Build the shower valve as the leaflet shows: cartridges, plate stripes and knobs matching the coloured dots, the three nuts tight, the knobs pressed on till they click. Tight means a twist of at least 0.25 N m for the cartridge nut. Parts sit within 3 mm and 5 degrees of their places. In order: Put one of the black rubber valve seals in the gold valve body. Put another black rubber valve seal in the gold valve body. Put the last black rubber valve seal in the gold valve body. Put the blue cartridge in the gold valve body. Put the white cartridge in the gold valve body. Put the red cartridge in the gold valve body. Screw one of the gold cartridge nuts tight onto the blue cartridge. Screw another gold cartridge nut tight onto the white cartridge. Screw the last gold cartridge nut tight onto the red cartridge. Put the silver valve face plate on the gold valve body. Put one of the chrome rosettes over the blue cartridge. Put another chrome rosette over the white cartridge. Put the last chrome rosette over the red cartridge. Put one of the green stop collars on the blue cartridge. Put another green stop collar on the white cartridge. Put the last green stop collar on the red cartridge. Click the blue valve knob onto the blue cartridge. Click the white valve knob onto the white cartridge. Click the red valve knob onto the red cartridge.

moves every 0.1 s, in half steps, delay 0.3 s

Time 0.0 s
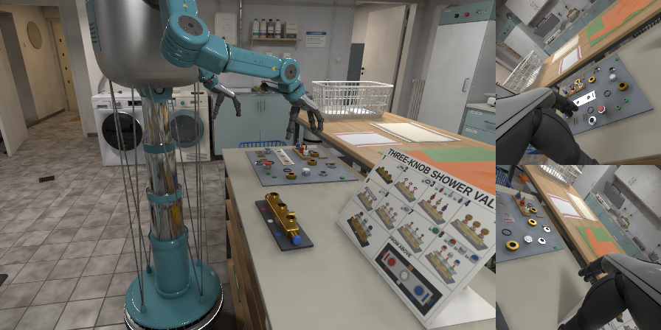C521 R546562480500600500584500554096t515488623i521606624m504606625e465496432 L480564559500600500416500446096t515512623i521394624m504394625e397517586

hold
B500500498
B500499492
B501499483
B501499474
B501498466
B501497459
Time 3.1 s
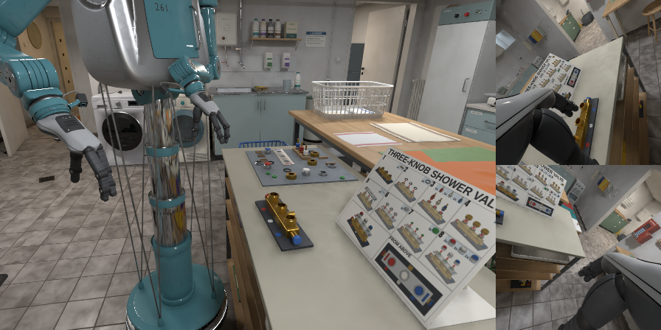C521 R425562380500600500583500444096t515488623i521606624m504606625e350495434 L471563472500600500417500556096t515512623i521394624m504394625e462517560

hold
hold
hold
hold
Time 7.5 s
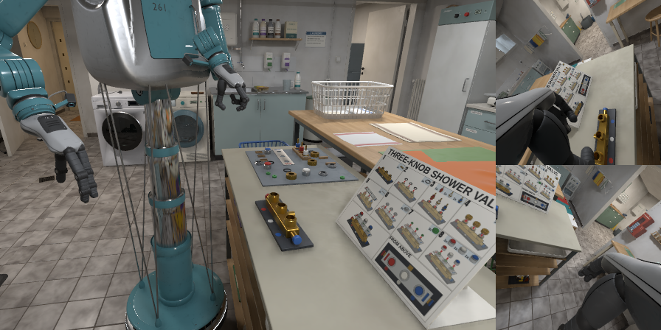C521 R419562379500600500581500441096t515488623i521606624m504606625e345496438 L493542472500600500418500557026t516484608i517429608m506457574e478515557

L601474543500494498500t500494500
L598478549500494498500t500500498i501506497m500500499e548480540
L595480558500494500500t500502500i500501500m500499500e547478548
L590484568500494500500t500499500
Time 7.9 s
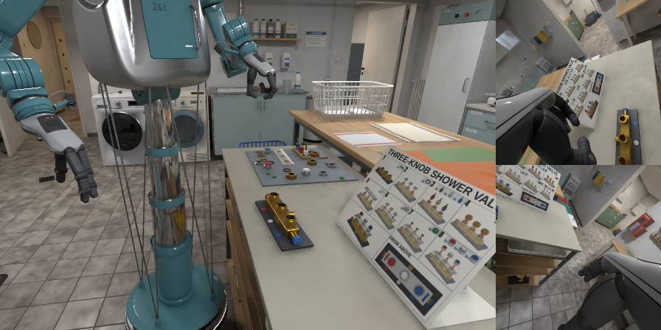C521 R418562379500600500581500441096t515488623i521606624m504606625e345496438 L515535479500600500416500554010t518472607i518437608m506457574e489512560

L581488578500494500500t500494498i500505498m500500499
L572490585500494500500t500499500i500499500m499500500
L561494592500494500500t500500501
L552498600500494500500t500501501m500500501
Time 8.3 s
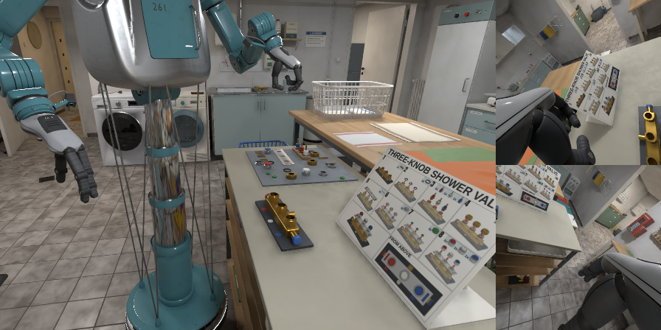C521 R418562379500600500581500441096t515488623i521606624m504606625e345496438 L533531489500600500414500551008t518471606i518440607m506456574e498508570

L543502605500494500500
L533504608500494500500
L521508610502494500500
L513510611
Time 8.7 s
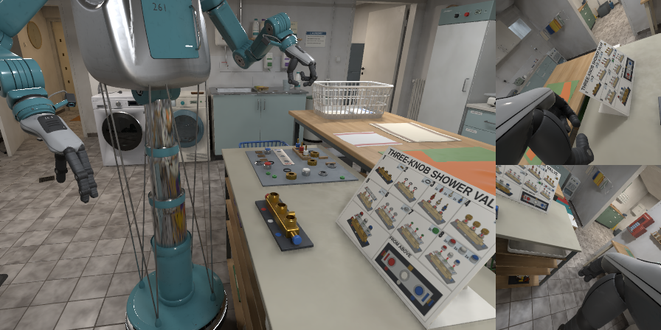C521 R419562379500600500581500441096t515488623i521606624m504606625e345496438 L548529510500600500412500547006t518468606i518439608m506456574e500503586

L505514610500496500500
L499518611500494500500
L491522610500494500500
L487526609
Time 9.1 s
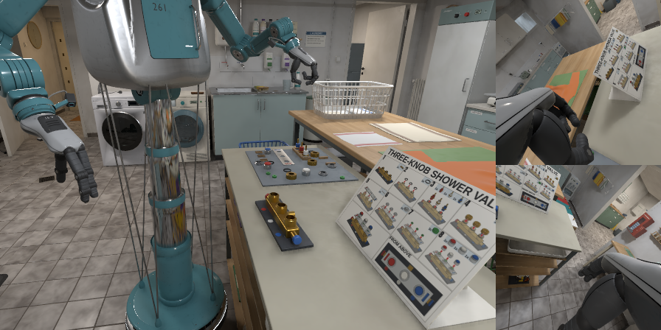C521 R419562379500600500581500441096t515488623i521606624m504606625e345496438 L554530534500600500410500544006t518468606i518438608m506456574e495496606

L483534607502496500500
L480540604502496500500
L480548590500496500500
L484552571500496500500
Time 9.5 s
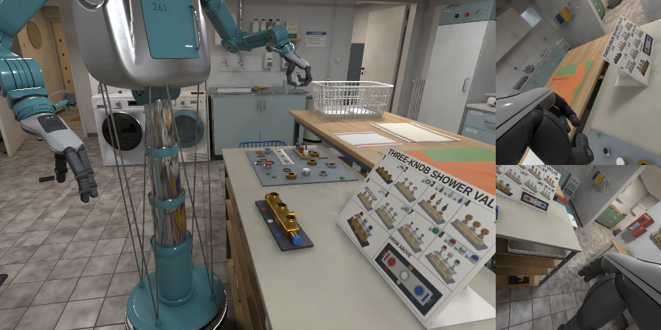C521 R419562379500600500581500441096t515488623i521606624m504606625e345496438 L552535557500600499409500541006t518468606i518438608m506456574e483487623

L490546542
L494534517
L499520504
hold
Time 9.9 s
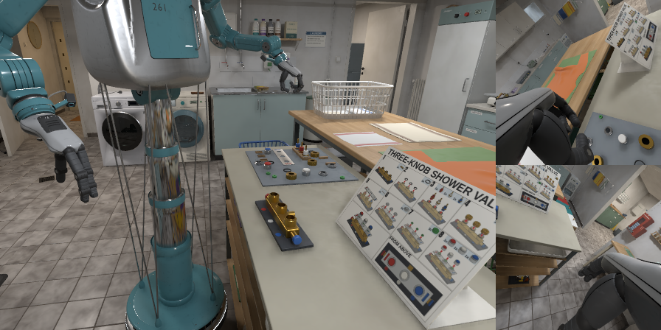C521 R418562380500600500581500441096t515488623i521606624m504606625e345496438 L548544576500600499408500538006t518468606i518438608m506456574e469484630

hold
hold
R500502500 L500502500
R500508500e500506498 L500508500e502506500
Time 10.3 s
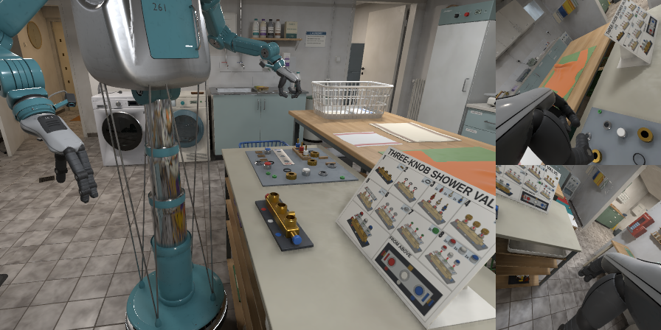C521 R418562379500600500581500441096t515488623i521606624m504606625e345496438 L548549578500600500408500538006t518468606i518438608m506456574e468484629

R500516500e497512496 L500516500e502516500
R500524500e497520494 L500524500e500528498
R500532500e497528496 L500532500e497538496
R500540500e499536496 L500540500e497544496
R500548500e499540496 L500546500e497548496
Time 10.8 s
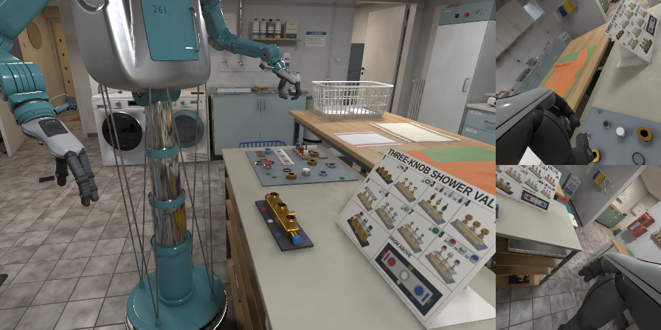C521 R418564379500600500581500441096t515488623i521606624m504606625e345497437 L548552578500600500408500538006t518468606i518438608m506456574e468486629

R500554500e502544498 L500554500e497552494
R500552500e502544498 L500552500e499552494
R500544500e500542498 L500544498e499548496
R500540500e497540496 L500540500e500544498
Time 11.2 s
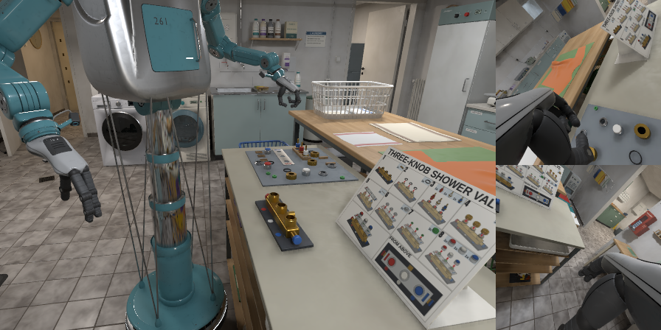C521 R418574379500600500581500441096t515488623i521606624m504606625e345504436 L548561578500600500408500538006t518468606i518438608m506456574e467495628

R500544500e500540498 L500544500e500546498
R500544500e500540498 L500544500e500544498
R500542500e500540498 L500544500e500544498
R500540500e500540498 L500542500e500544498
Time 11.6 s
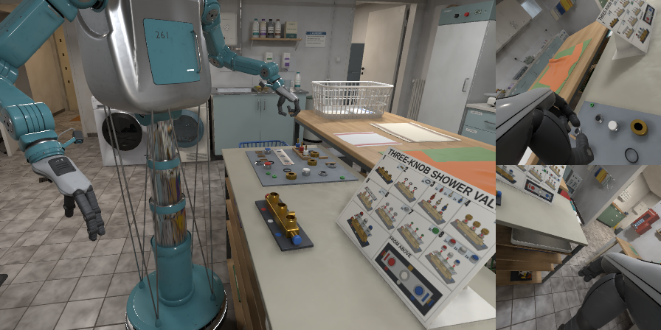C521 R418584380500600500581500441096t515488623i521606624m504606625e345513436 L548570578500600500408500538006t518468606i518438608m506456574e467505628

R500544500e500540498 L500542500e500544498
R500542500e499538496 L500540500e500544498
R500540500e499538496 L500540500e500544498
R500542500e500540498 L500544500e500544498
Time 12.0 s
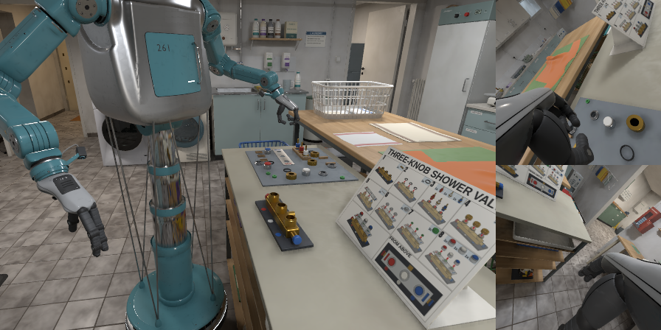C521 R418592380500600500581500441096t515488623i521606624m504606625e345522436 L548579578500600500408500538006t518468606i518438608m506456574e467515627

R500544500e500540498 L500544500e500544498
R500546500e500540498 L500544500e500544498
R500542500e500540498 L500540500e500542498
R500542500e500540498 L498542500e500542498
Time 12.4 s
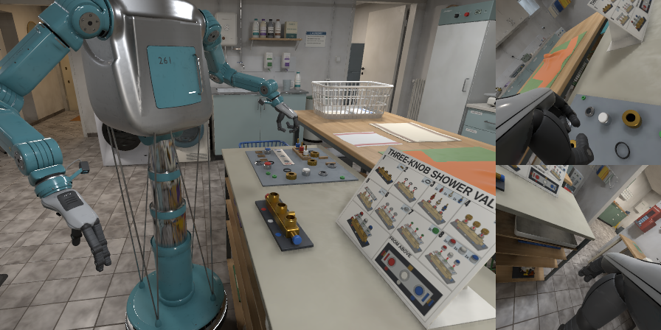C521 R418602380500600500581500441096t515488623i521606624m504606625e345530435 L548589578500600500408500538006t518468606i518438608m506456574e466524627

R500544500e500540498 L498544500e499544496
R500544500e500540498 L500546500e499544496
R498542500e500540498 L502542500e501544496
R500540500e500538498 L500540500e500542498
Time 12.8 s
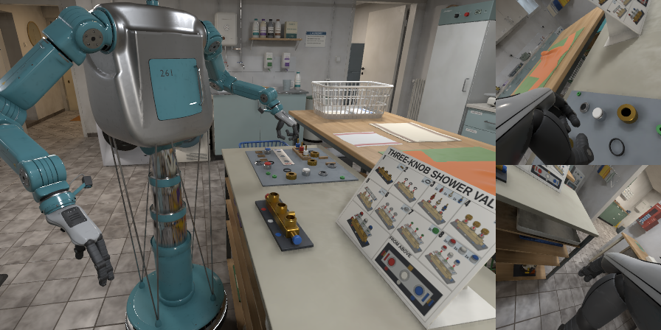C521 R419611379500600500581500441096t515488623i521606624m504606625e345538435 L547598578500600500408500538006t518468606i518438608m506456574e466533627

R500540500e499538496 L500540500e500540498
R500544500e501538496 L500544502e500542498
R500542500e499538496 L500542500e499542496
R500542500e501538496 L500542500e499542496
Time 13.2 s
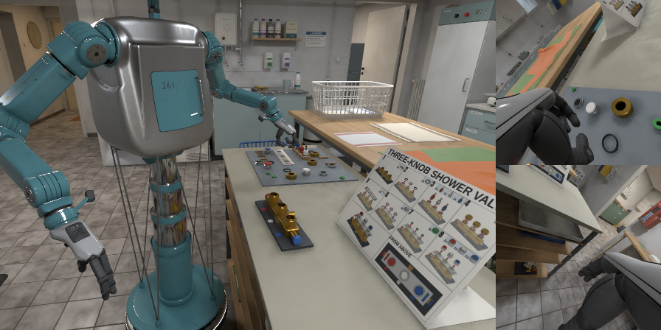C521 R418620380500600500581500441096t515488623i521606624m504606625e344547434 L547607578500600500408500538006t518468606i518438608m506456574e466542626

R500540500e499538496 L500542500e499542496
R500540500e499538496 L500540500e500542498
R500534500e497534496 L500532500e500540500
R500524500e497526496 L500524500e500530498
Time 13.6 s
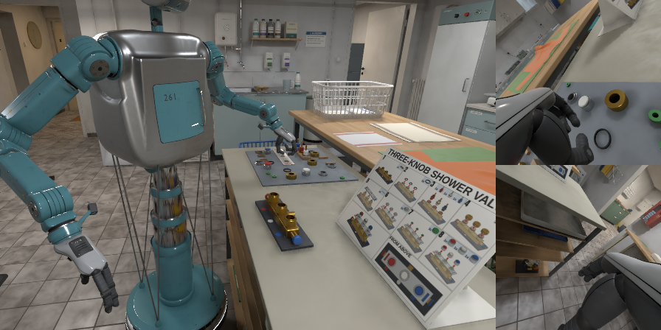C521 R418628379500600500581500441096t515488623i521606624m504606625e344555433 L548615578500600500408500538006t518468606i518438608m506456574e466551625

R500516500e497514496 L500516500e500520498
Le500510498
hold
hold
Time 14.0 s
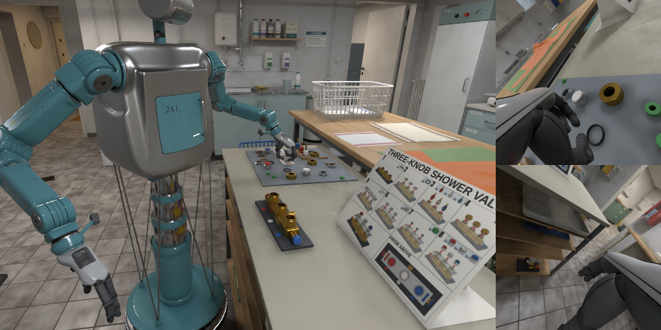C521 R418635379500600500581500441096t515488623i521606624m504606625e344562433 L548622578500600500408500538006t518468606i518438608m506456574e465559625

hold
L500502500
L500506500
L500510500
L498512500
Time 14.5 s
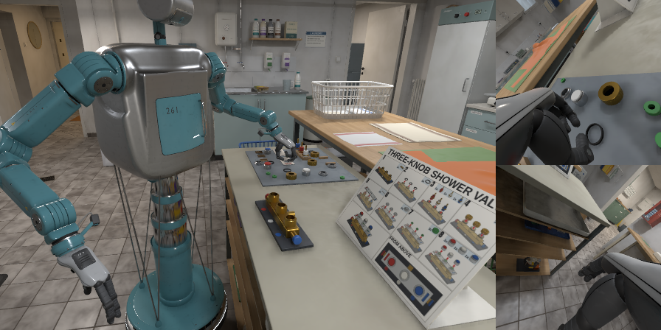C521 R418636380500600500581500441096t515488623i521606624m504606625e344562432 L548623578500600500408500538006t518468606i518438608m506456574e465560625

L498512500
L498512500
L498512500
L498512498
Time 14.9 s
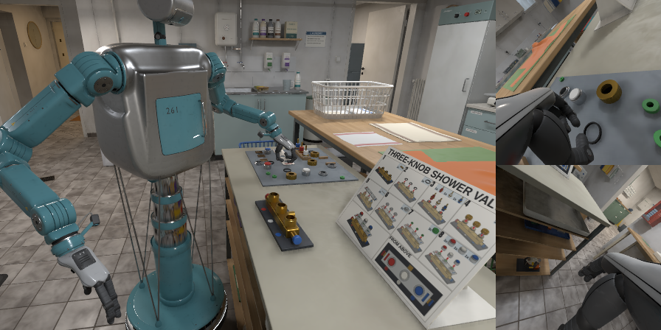C521 R418636380500600500581500441096t515488623i521606624m504606625e344562432 L547625578500600500408500538006t518468606i518438608m506456574e465560625

L498512498
L498512500
L498512502
L498512500
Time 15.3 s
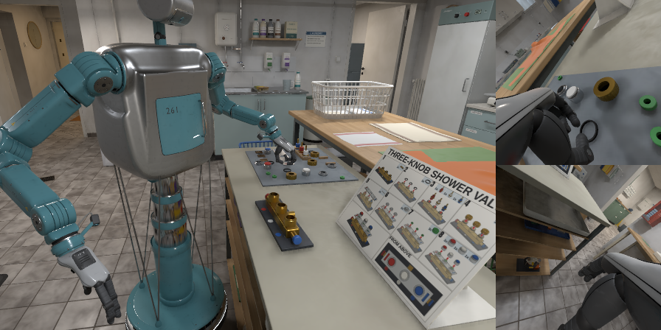C521 R418636380500600500581500441096t515488623i521606624m504606625e344562432 L547627578500600500408500538006t518468606i518438608m506456574e464561624

L498512500
L498512500
L498512500502500502500
L500512500
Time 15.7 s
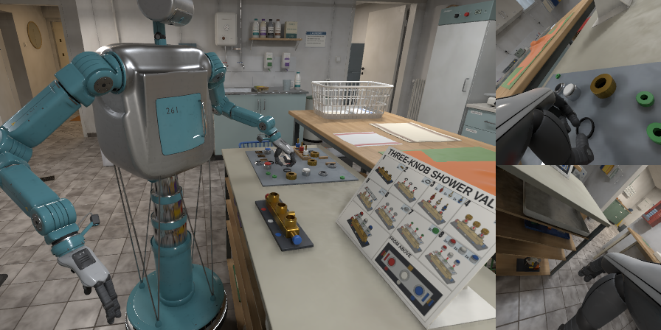C521 R418636380500600500581500441096t515488623i521606624m504606625e344562432 L547630578500600500408500538006t518468606i518438608m506456574e464562623

L500512500500500500500
L500512500
L498512500
L498512500
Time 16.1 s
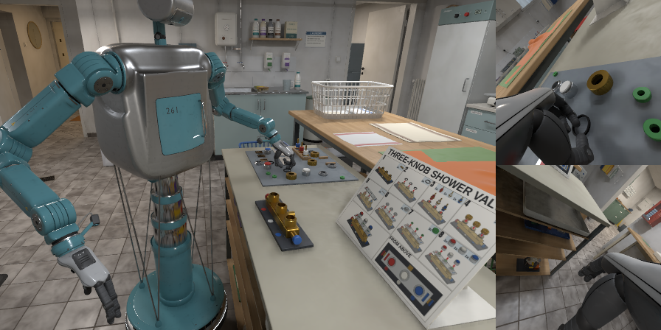C521 R418636380500600500581500441096t515488623i521606624m504606625e344562432 L546632578499600501408499538006t518468606i518438608m506456574e464563622

L500512500
L500500500
Li499499501
Li499499501
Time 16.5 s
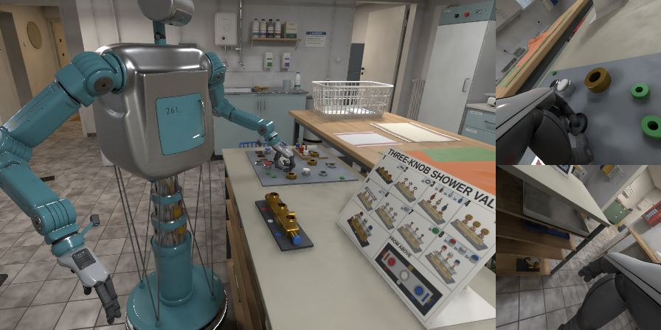C521 R418636380500600500581500441096t515488623i521606624m504606625e344562432 L546634578500600500408500538006t518468606i518439607m506456574e464564622

hold
hold
hold
Lt500497500i500503500
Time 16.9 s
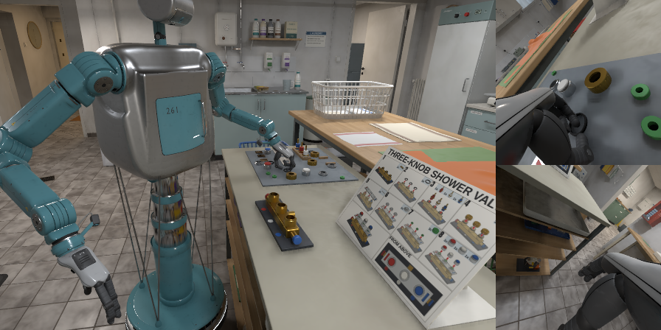C521 R418636380500600500581500441096t515488623i521606624m504606625e344562432 L546634578500600500408500538006t518468606i518438608m506456574e464564622

Lt500495500i501505500
Li501505500
Li501505500
Li500505500
Lt500499500i500505500
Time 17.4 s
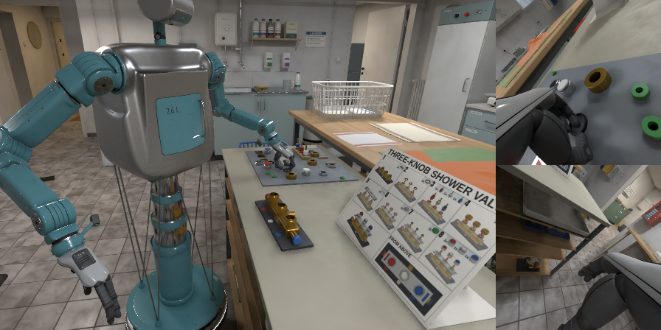C521 R418636380500600500581500441096t515488623i521606624m504606625e344562432 L546634578500600500408500538003t518466606i518440608m506456574e464564622

Lt500498500i500504499
Lt500497500
L498502500t500496500
Lt500501500
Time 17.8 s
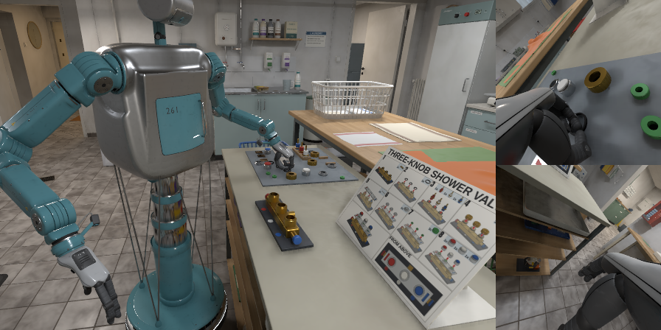C521 R418636380500600500581500441096t515488623i521606624m504606625e344562432 L546634578500600500408500538000t518463606i519446608m506457574e464564622

Lt500499499i500503499m500500499
Lt501498498i501504498m500500497
L500502500
L500498500t501497498i501504498m500500497
